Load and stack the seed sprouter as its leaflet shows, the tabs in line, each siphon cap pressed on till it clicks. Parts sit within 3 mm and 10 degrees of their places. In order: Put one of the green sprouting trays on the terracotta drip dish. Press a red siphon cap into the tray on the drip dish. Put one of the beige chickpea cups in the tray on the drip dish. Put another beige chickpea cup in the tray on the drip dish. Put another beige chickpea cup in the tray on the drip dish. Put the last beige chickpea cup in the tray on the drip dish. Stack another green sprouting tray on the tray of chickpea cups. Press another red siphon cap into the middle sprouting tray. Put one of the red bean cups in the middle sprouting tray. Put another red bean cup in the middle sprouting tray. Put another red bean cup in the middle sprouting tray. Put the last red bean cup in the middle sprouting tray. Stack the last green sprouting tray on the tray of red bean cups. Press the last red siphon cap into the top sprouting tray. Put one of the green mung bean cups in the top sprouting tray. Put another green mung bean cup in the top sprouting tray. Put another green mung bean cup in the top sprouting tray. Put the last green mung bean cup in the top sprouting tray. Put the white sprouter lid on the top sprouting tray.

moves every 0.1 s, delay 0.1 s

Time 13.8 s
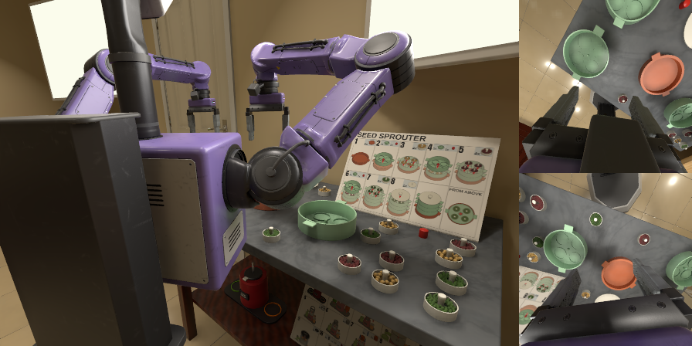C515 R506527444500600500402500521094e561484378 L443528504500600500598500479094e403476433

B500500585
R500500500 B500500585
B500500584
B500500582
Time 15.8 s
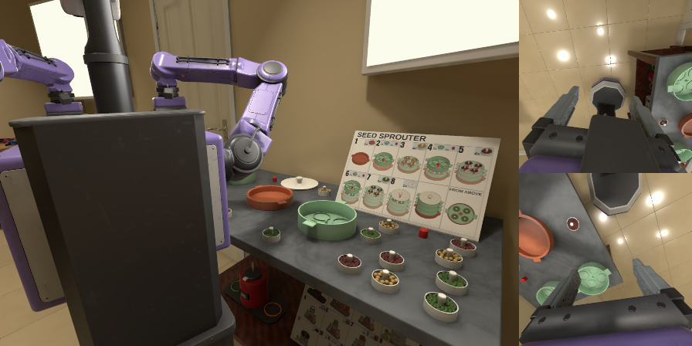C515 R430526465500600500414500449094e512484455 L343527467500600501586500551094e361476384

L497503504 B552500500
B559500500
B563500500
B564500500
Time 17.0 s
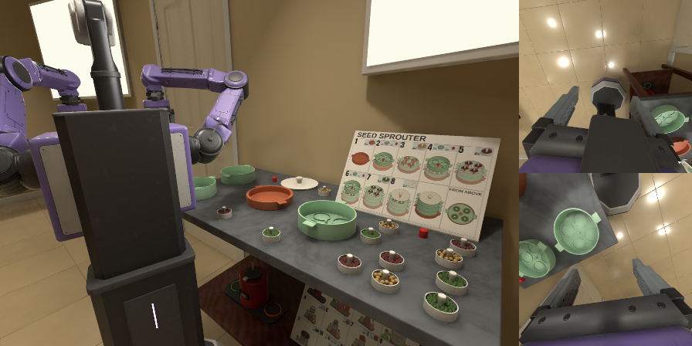C515 R400527516500600499414500449094e483484506 L313529518500600500586500551094e331476435

B499500484
B500500475
L500501502 B500500468
R501500501 L501500502 B500500461
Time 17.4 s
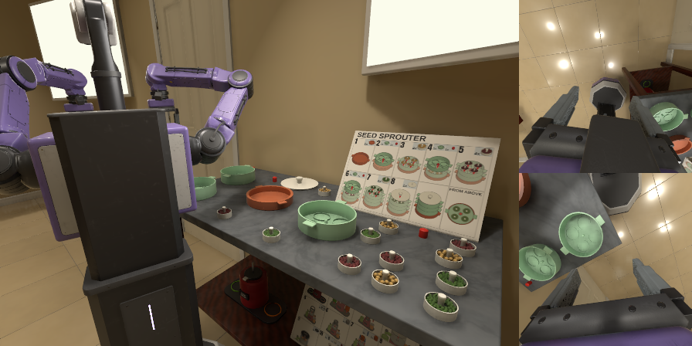C515 R406527516500600500411500454094e487484503 L319528522500600500589500546094e333476438

L502499500 B500500455
B500500448
R501500500 B500500443
B500500437
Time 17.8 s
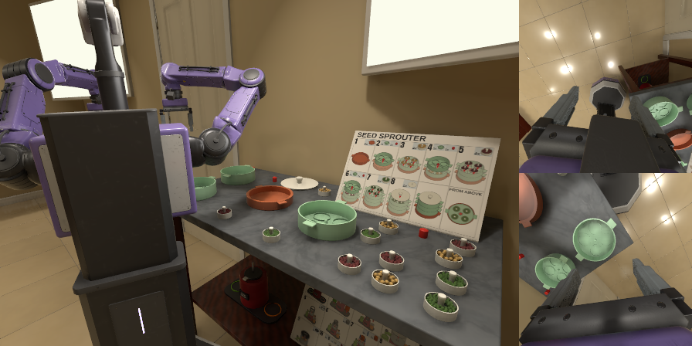C515 R421527516500600500406500467094e498484493 L336528534500600500594500533094e337476449

B500500432
L501500500 B500500428
R501500499 B500500424
B500500420
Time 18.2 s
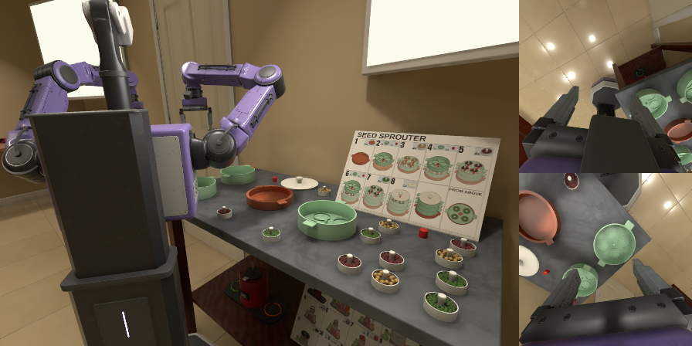C515 R442527512500600500401500486094e513484475 L363528548500600500599500514094e346476463

B500500418
B500500416
B500500414
B500500413
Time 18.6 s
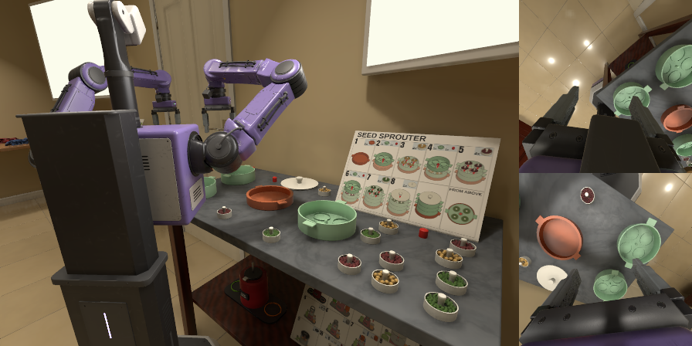C515 R466527503500600500401500511094e526485449 L398528556500600500599500489094e361476478

B500500414
B500500414
B500500415
B500500417
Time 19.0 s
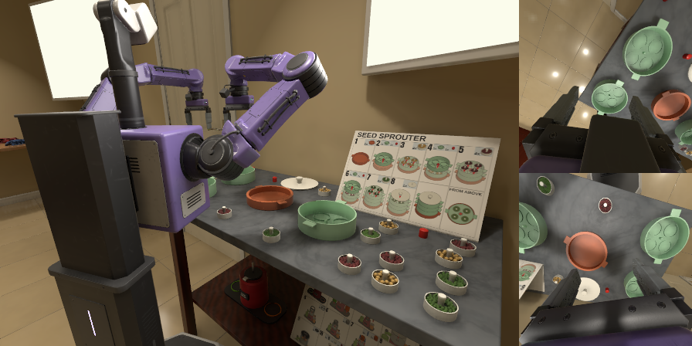C515 R488527487500600500407500535094e532485420 L436528556500600500593500465094e380476489

B500500420
B500500424
B500500428
B500500432
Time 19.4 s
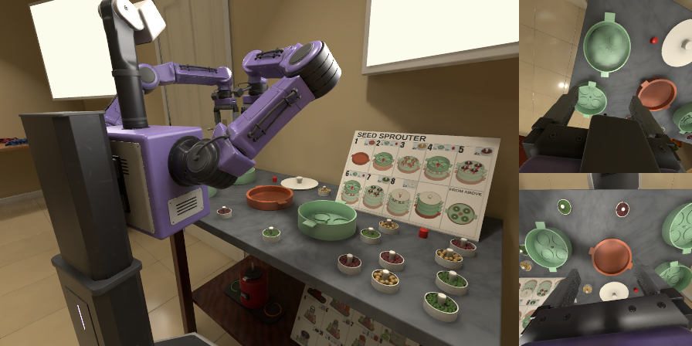C515 R504527467500600500417500556094e531485392 L469528547500600500583500444094e400476495

B500500436
B500500442
B500500448
B500500455
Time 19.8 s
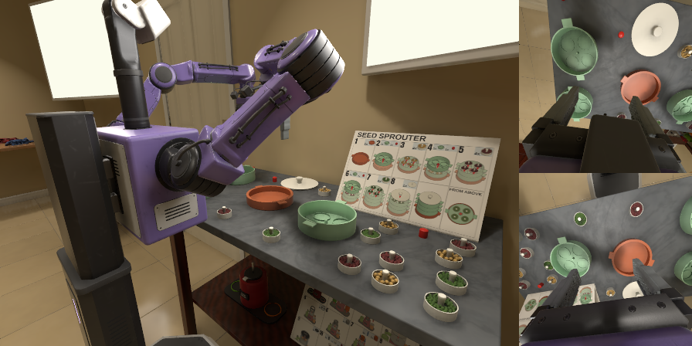C515 R513527450500600500429500570094e525485370 L493528534500600500571500430094e416476497

L499500501 B500500462
R499500501 B500500469
L499500501 B500500475
B500500483
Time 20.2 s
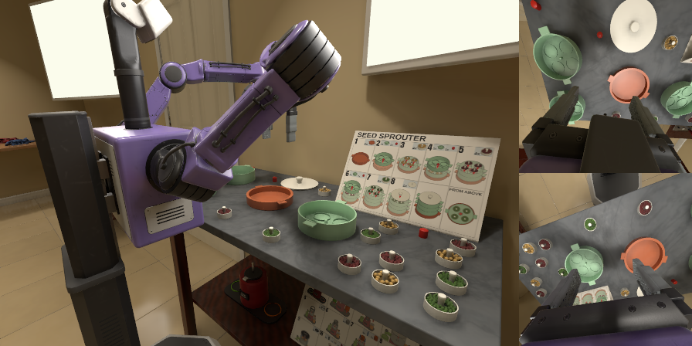C515 R516527439500600500437500577094e520485357 L505528525500600500563500423094e426476496

R500499501 L498500501 B500500491
hold
hold
R499500501
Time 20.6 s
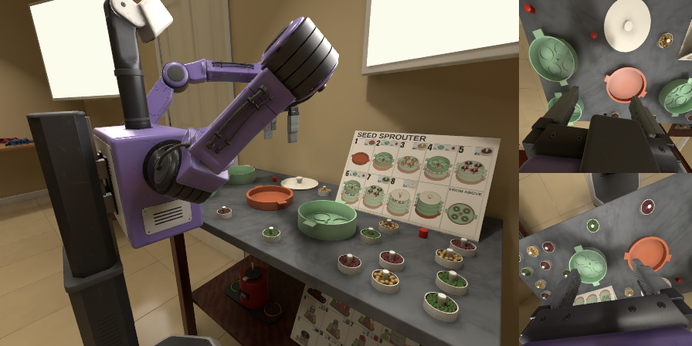C515 R517527437500600500439500579094e518484354 L508528523500600500561500421094e429476496

hold
hold
R504509502500499500460
R508520504500498500460
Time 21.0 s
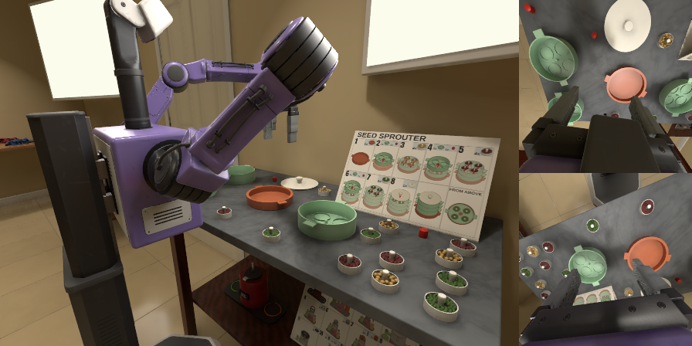C515 R517527437500600500439500579094e518484354 L508528523500600500561500421094e429476496

R515536507500496500460
R521549510500495500467e520523507
R525559512500494500500e523528510
R526564513500493500500e523530511
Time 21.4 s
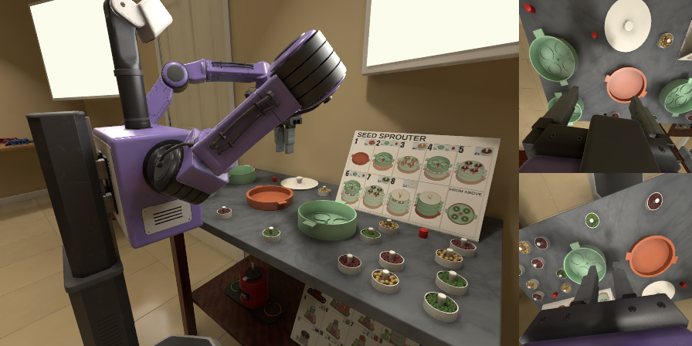C515 R522539440500600500435500576028e522488356 L508528524500600500561500421094e428476496

R527566513501493500500e522531512
R526566513501493499500e520530513
R524562512501493499500e517529513
R521555511501494499500e514526513
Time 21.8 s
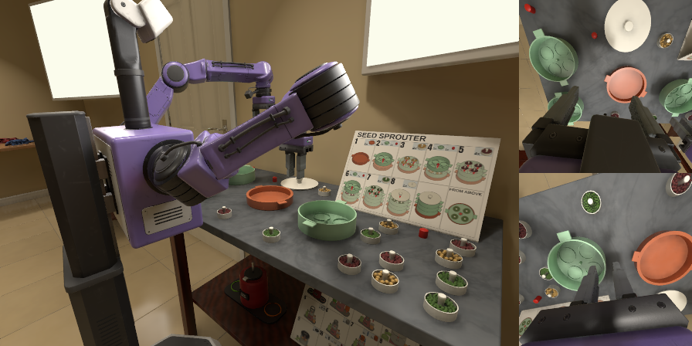C515 R531560444500600500430500571028e529498360 L508528524500600500561500421094e428476496

R516543508
R511531505501497499500
R506518503
hold
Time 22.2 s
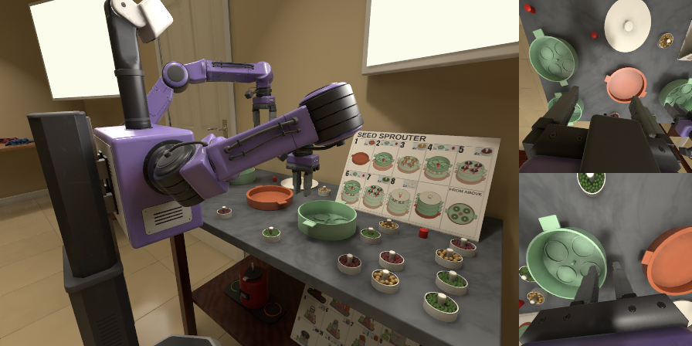C515 R536574447500600500426500567028e533505364 L508528524500600500561500421094e429476496

R501503501500500500500
hold
hold
hold
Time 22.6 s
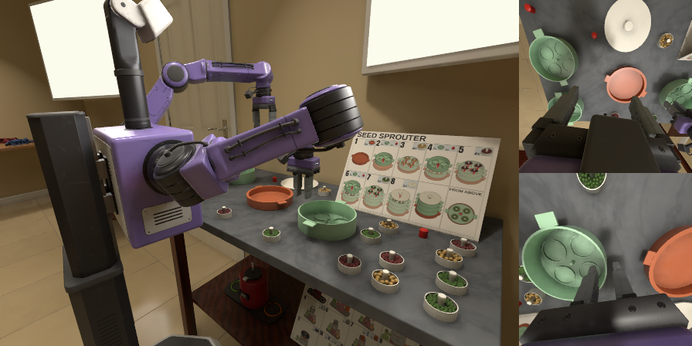C515 R536576447500600500426500567028e533506364 L508528524500600500561500421094e429476496

L501502501
L505509506500503499500
L511524516500508498500e507514517
L519543529500514496500e511525530
L524561541501519494500e514536540
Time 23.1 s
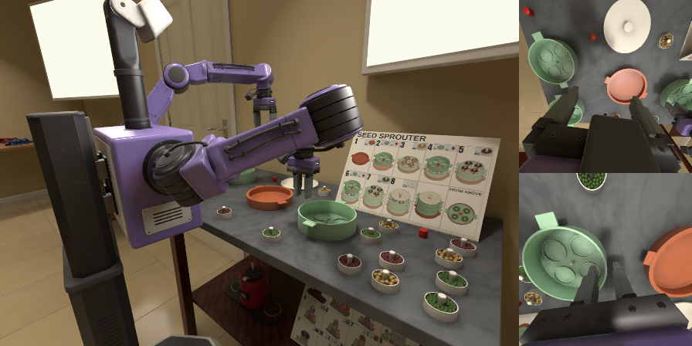C515 R536576447500600500426500567028e533506364 L509531525501600500559500419094e430477497

L525576550501522493500e514547545
L522583555503523492500e511553545
L516583554504521492500e508553541
L509573548505517493500e503547533
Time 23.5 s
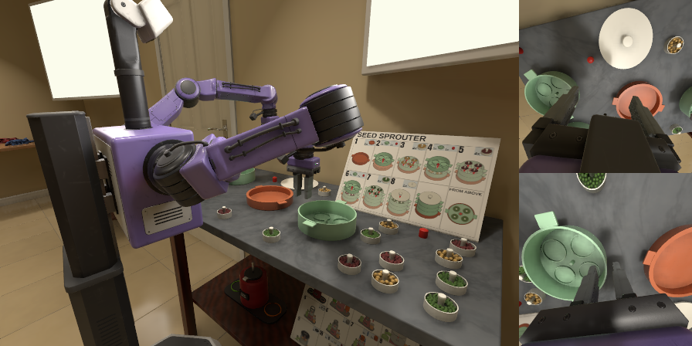C515 R536576447500600500426500567028e533506364 L517553539507600500539497408094e435491511

L504555536505512495500e500535523
L501533522504507497500
hold
hold
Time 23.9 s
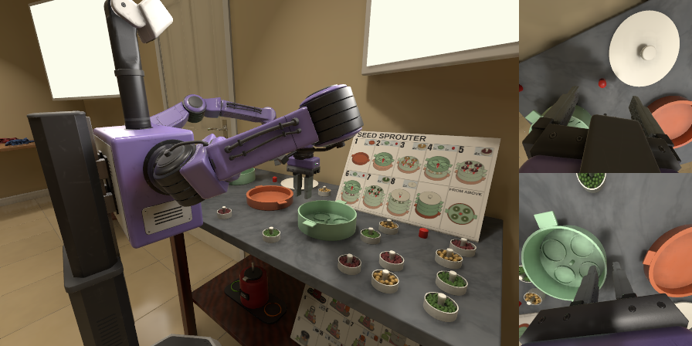C515 R536576447500600500426500567028e533506364 L519573553512599502523499403094e436504520

hold
hold
R500501500
R500509500
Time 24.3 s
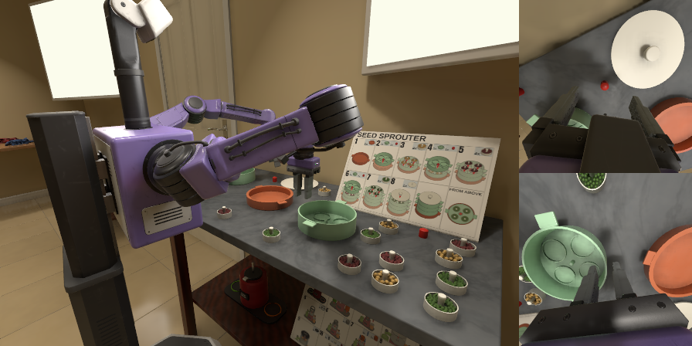C515 R536576447500600500426500567028e533506364 L519574553513599503522500403094e436505520

R500518499
R500529499
R500535500e506516504
R500533500
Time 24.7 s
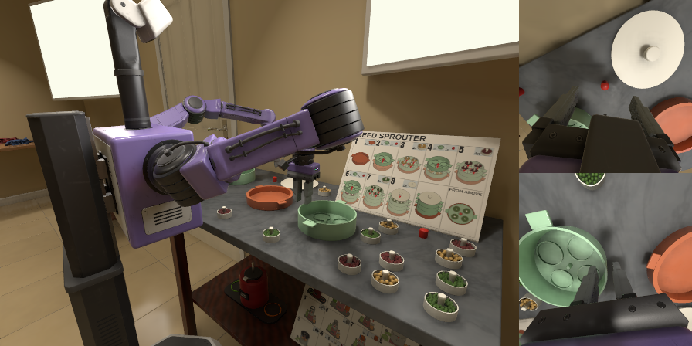C515 R536582447500600500426500567028e534507365 L519574553513599503522500403094e436505520

R500525500
R500515500
hold
hold
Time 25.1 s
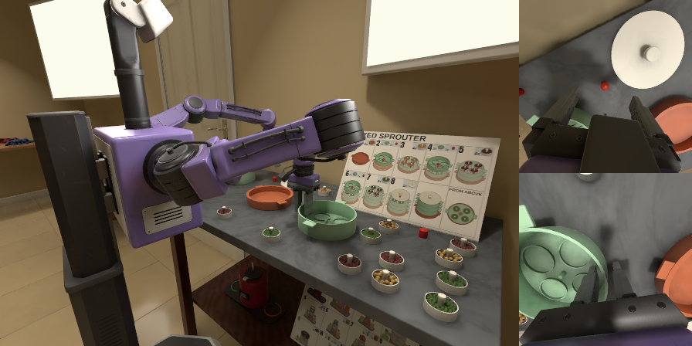C515 R536590447500600500426500567028e536512366 L519574553513599503522500403094e436505520

hold
hold
R500500499500500500472 L500509500500500499460
L500519501500500499460
L499525501500500499460
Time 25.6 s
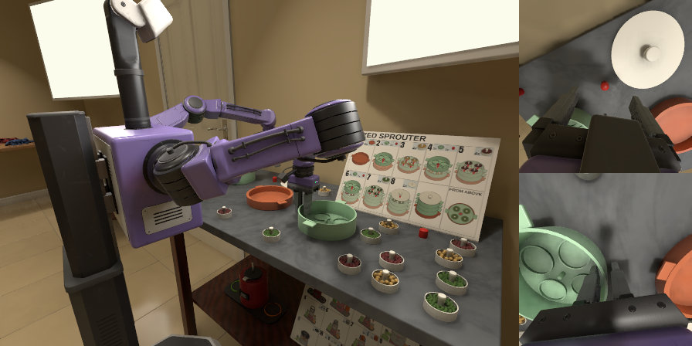C515 R536590447500600500426500567008e536512366 L519575553513599503522500403082e436505520

R500498500 L500524501
R499491501 L500516500
R496482503500498500500
R487472508500493500500
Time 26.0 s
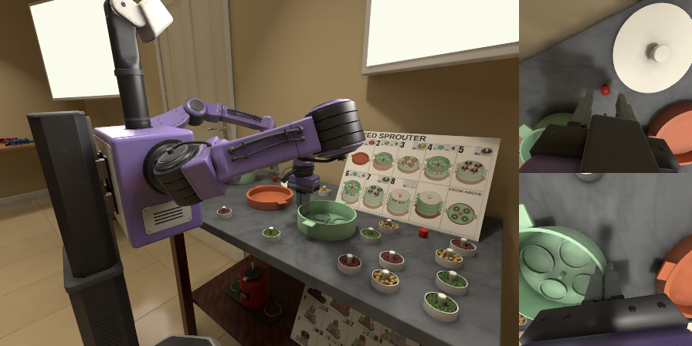C515 R536590447500600500426500567007e536512366 L519582554514599503522500403042e436508521

R478467514500487499500e496486511 L499500500
R469470519499482499500e496487518
R465476523499478498500e496488524
R463483524499477499500e497492526 L500500500
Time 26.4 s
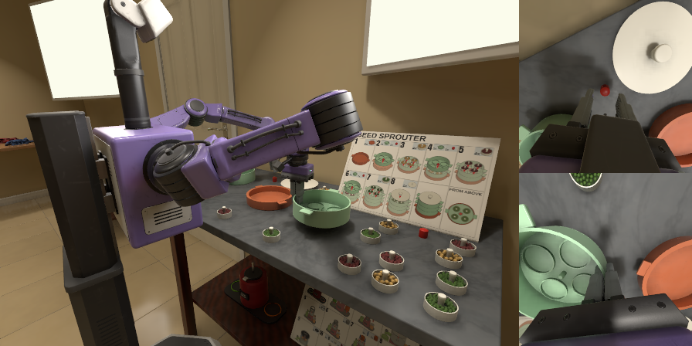C515 R531580450500600500419500558007e534507368 L519583554514599503522500403042e436508521

R463488523500477499500
R464491522500477499500
R465493522500477499500
R467495522500477499500
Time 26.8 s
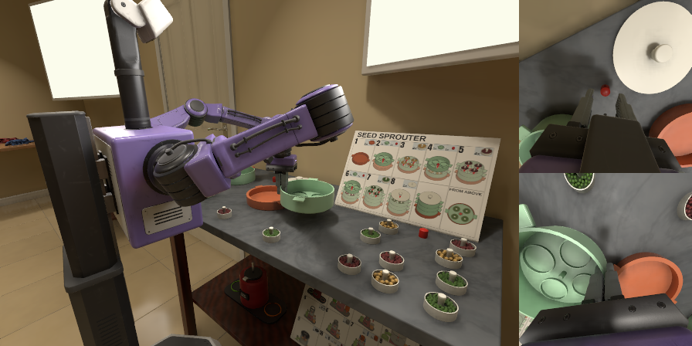C515 R519576458501600500406501535007e533505377 L519583554514599503522500403042e436508521

R468497522500477499500e495500529
R469498522500477499500e495503529
R469498521500477498500e494504529
R471498521500477498500
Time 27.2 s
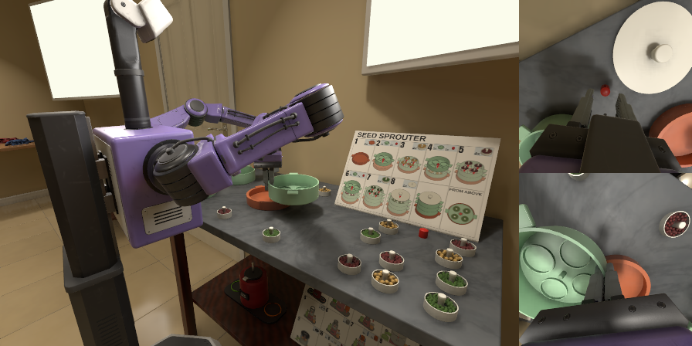C515 R508575466502600500400502509007e532505387 L519583554514599503522500403042e436508521

R471499521500477499500
R473500521500477499500
R475501522501478499500
R478502520501479499500
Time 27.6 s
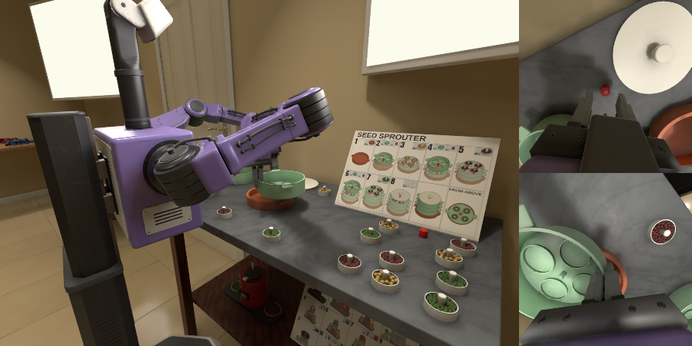C515 R499575473503600500402503482007e529506396 L519583554514599503522500403042e436508521

R481503517501482499500e494509521
R486505513500486499500
R491507509500491499500
R495505505500495499500
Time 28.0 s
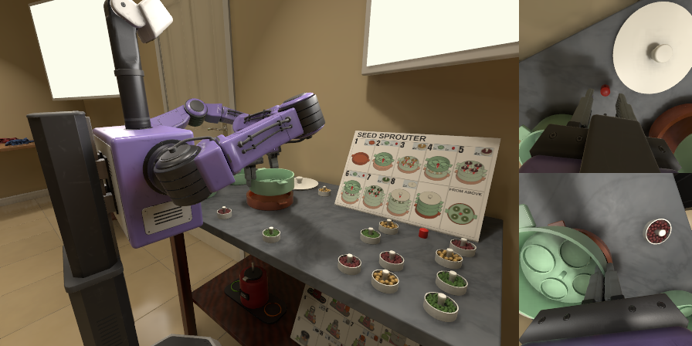C515 R492576479503600501408504461007e527508404 L519583554514599503522500403042e436508521

hold
R499500501501499499500
hold
hold
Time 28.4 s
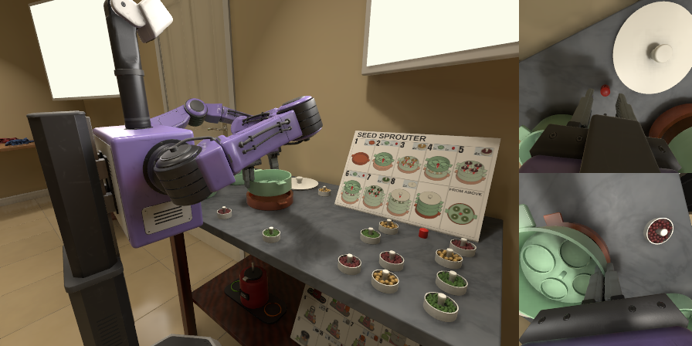C515 R491577480504600501410504457007e527509406 L519583554514599503522500403042e436508521

hold
R500504500500500500500 L500507500
R500509499499500501500 L499514499
R500512500 L499523499
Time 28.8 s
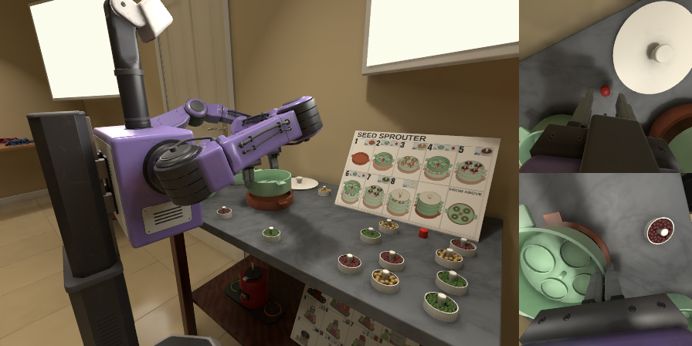C515 R491578480504600502410504457007e527510406 L519584554514599503522500403042e436508521

R500511500499499501500 L499527499499500501500
R500508500 L500525499
R500506500 L500519500
R500505500 L500512499
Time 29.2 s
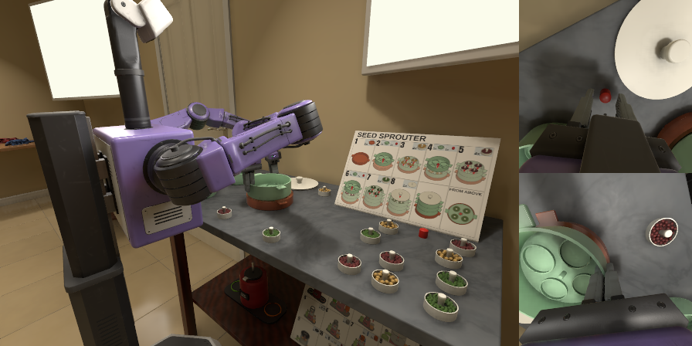C515 R491582480502600500410502456007e527512406 L519592553513599502522499403042e438512521

R500504499
R500503499
L500500500
hold
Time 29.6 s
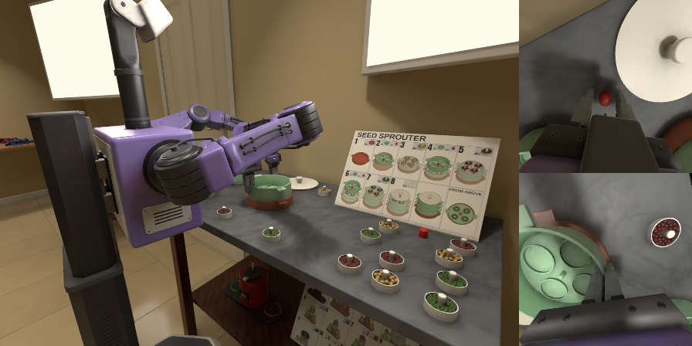C515 R491583480502600501410502456007e527512406 L519594553513599503522499403042e438513521

hold
R500499500
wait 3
R500500500500500500515 L500499500500500500460
L500500500500500500460
L500500500500500500466
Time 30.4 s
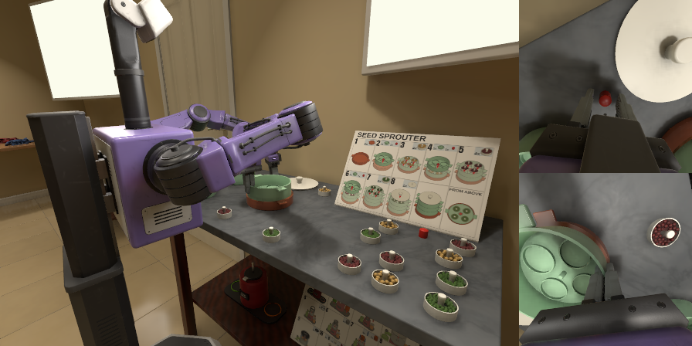C515 R491583480502600501410502456009e527512406 L519594553513599503522499403034e438513521

hold
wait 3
R500493500 L500495500
R501484499 L500489499
R508472495 L499478497
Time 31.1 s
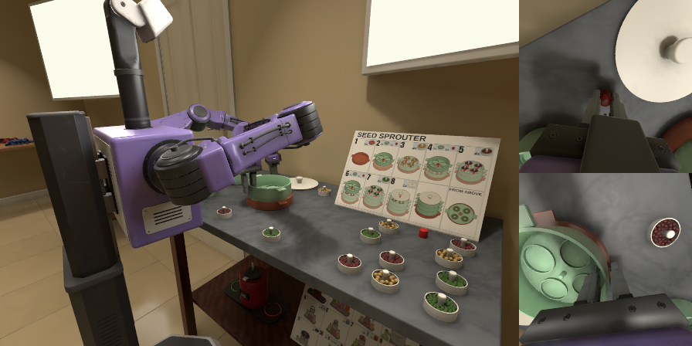C515 R491583480502600500410502456022e527512406 L519594553513599503522499403021e438513521

R518464490e505485480 L498469493
R534467482e511490469 L498461485
R548476475e516497460 L497459477
R557486469e518503454 L496461468
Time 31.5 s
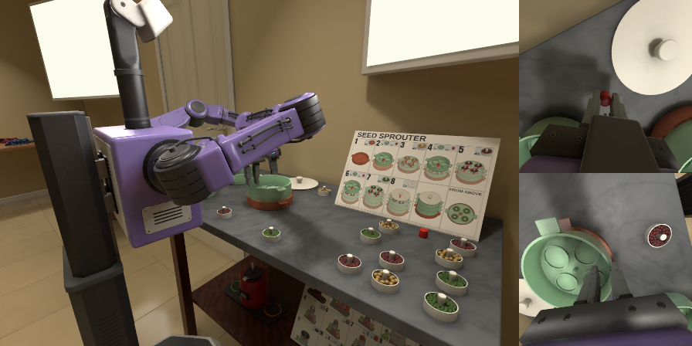C515 R496573478502600501410502456022e528508401 L519585552514599503522500403021e436507521

R561493467499500501510e517507452 L495466461
R562497466e515510453 L493472456
R563499466e512511455 L493477452
R563500466e509512458 L492482450
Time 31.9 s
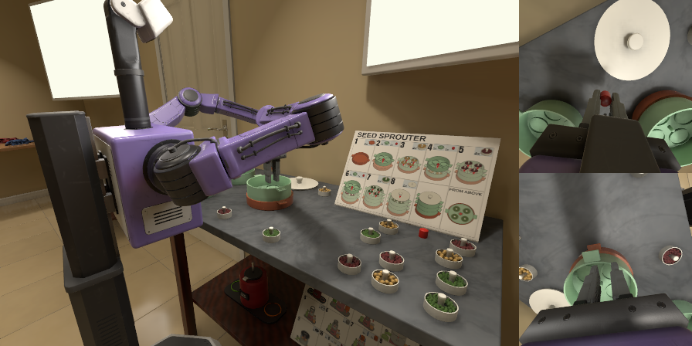C515 R515569467501600501410501456022e534509386 L517574540514599503522500403021e432496518

R563501466e506511461 L493486448
R563502466e505514464 L492489447
R563502466 L493491447
R563503466 L492494447
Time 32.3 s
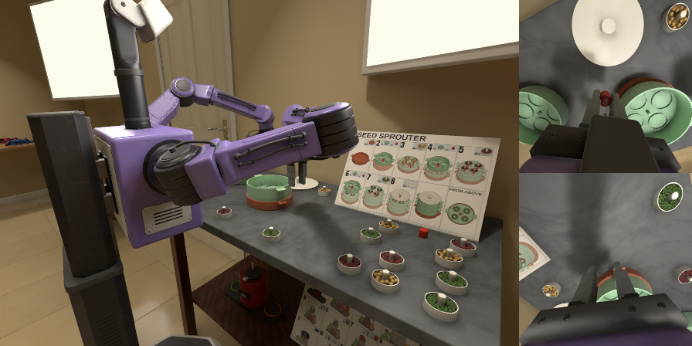C515 R535569456501600501410501456032e536513372 L515568524514599503522500403021e429487512

R563503466 L493495447
R562504467500501500500e500512478 L492498447
R562505467e500511483 L492500447
R562506467e501512489 L493508450
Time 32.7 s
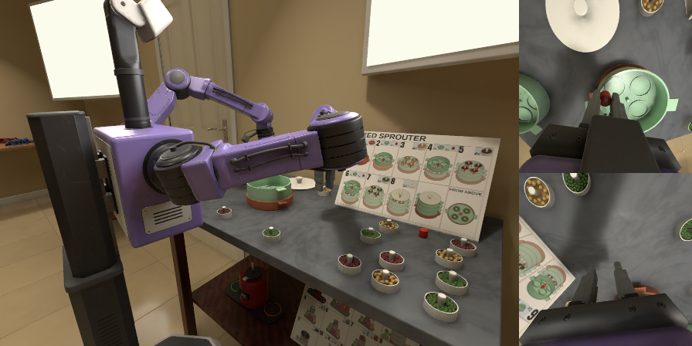C515 R556570445501600501410501456032e537517363 L513566506514599503522500403021e427480505

R562507467e501511492 L494515456
R562509466499500500500e501512496 L495522469
R562511467 L497526483
R556514470 L499525493
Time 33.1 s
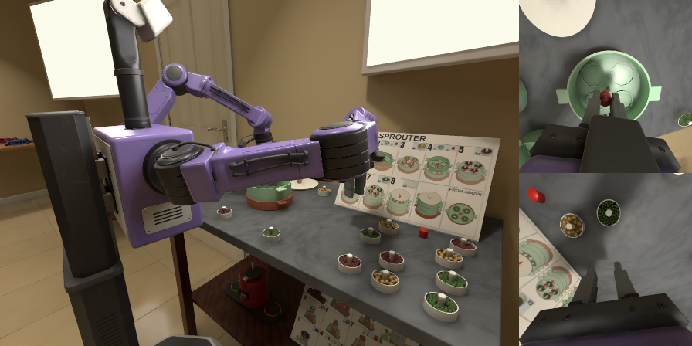C515 R576572434500600500410500456032e537521360 L510570491513599503523500403021e429477499

R550516474 L500520498500500500500
R537517481 L500513500
R524517488 L499506500
R512512494
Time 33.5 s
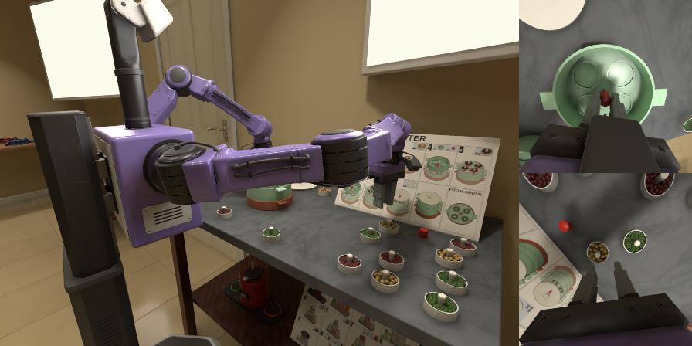C515 R593577425499600500410499456032e538524362 L510577489513599503522500403021e432479498

R505507499
hold
hold
hold
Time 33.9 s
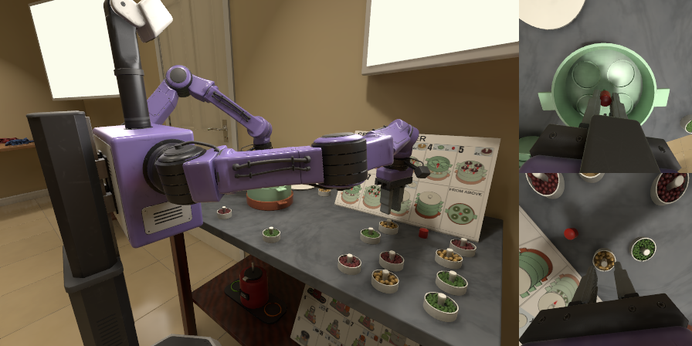C515 R596580423500600500410500456032e538525363 L510578490513599503522500403021e432479498

hold
R500501500 L501502501
R500504500 L501504501
R500506500 L501506502
R501508501 L501507501
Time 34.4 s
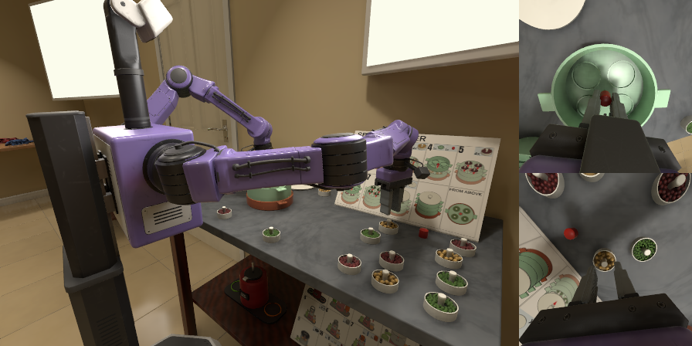C515 R596581423500600500410500456032e538525363 L510579490513599503522500403021e432479498

R501507501 L500507501e502504504
R501507501 L500506500
R500507500 L500506500
R500508500 L500507500
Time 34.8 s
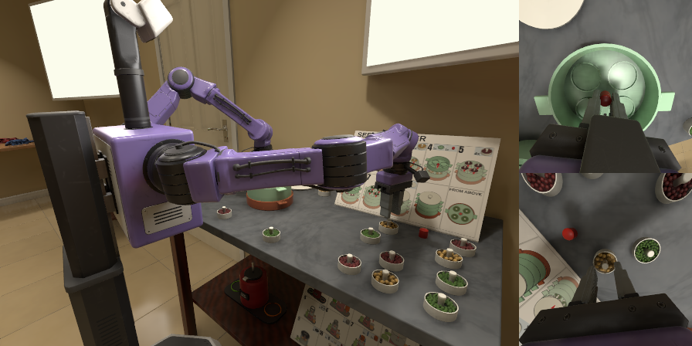C515 R597583423500600500410500456032e538526364 L510581490513599503522500403021e433480499

R500508500 L500507499
R500508500 L500507499
R500507500 L500506499
R500507500 L500506500
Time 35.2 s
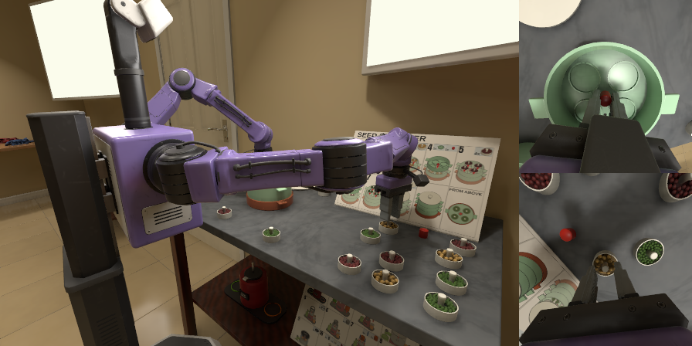C515 R597586423500600500410500456032e538527364 L510583490513599503523500403021e434481499

R500507500 L500506500
R500508500 L500507500
R500508500 L500509500
R501508501 L500511500
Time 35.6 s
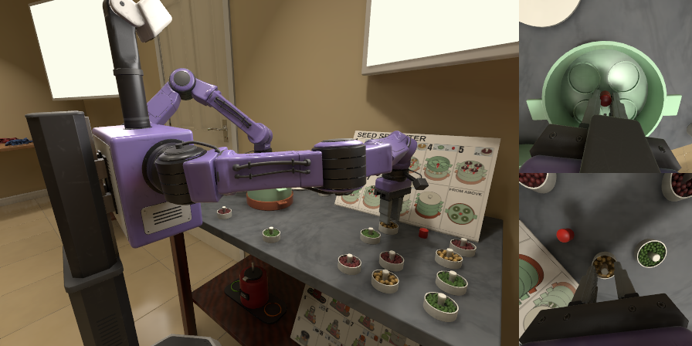C515 R597588423500600500410500456032e538528364 L510584490514599503523500403021e435482499

R501507501e501506501 L500512500
hold
hold
hold
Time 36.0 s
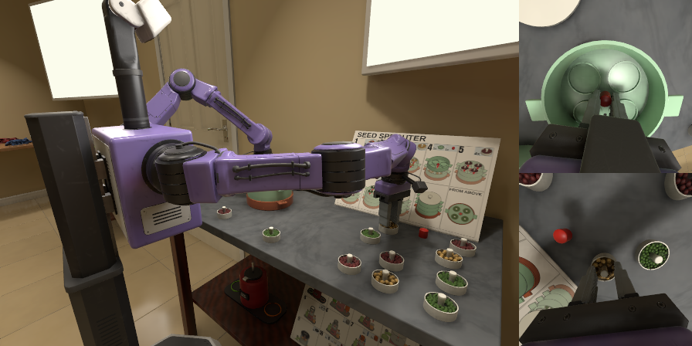C515 R597590423500600500410500456032e538529364 L510584490514599503522500403021e435482498

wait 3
R502501501
R502502502
hold
hold
R502501501
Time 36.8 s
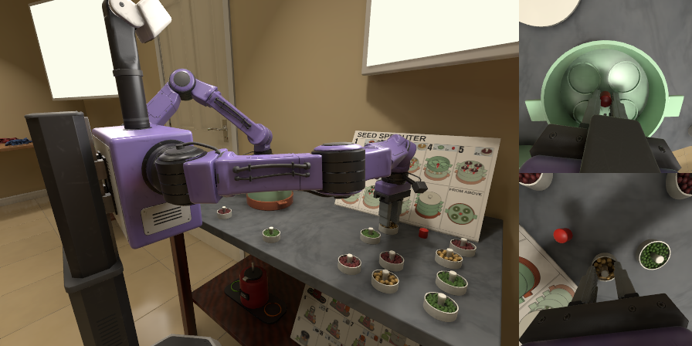C515 R597590424500600500410500456032e538529364 L510585490514599503522500403021e435482498

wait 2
R501501500500500500468 L500505500
L500501500
L500500499
L500500498
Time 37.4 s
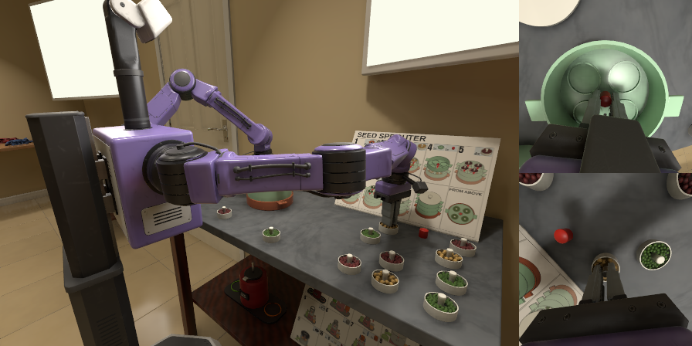C515 R597590424500600500410500456011e538529364 L510585490514599503522500403021e435482498

hold
L500500499500500500515
hold
hold
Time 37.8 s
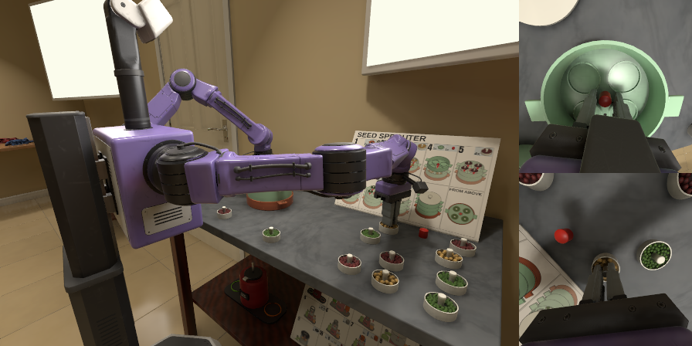C515 R597590424500600500410500456011e538529364 L510585489514599503522500403036e435482498

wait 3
R500499501 L500499500
R499492501 L499490500
R496482504 L499479501
R486471512 L495465505500499501500
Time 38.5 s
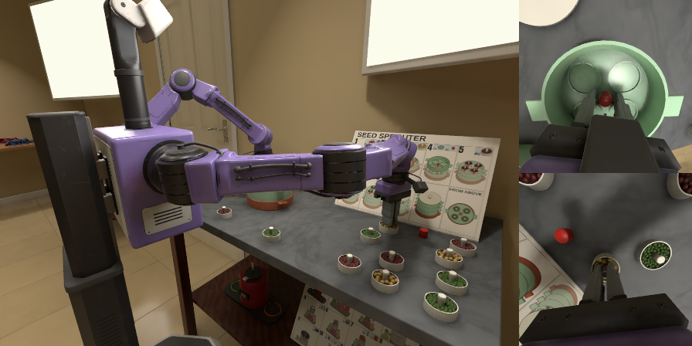C515 R597590424500600500410500456011e538529364 L510584490514599503522500403036e435482498

R474464521 L490457513499496501500
R462464530e499485501 L479461528499492502500
R455468536 L469474543498487504500e467489519
R450473540 L462487554498484505500
